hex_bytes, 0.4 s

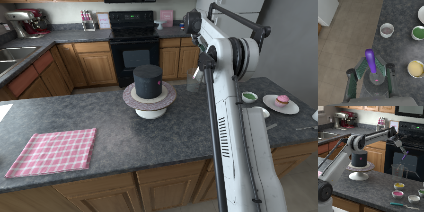R 309 335 957, 54 78 32, 51 0 -86, 20. Base. Camera 614, 0 65 76, 100 0 0

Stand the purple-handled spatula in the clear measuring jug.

63F807A5B80071E7FFFFA800800800
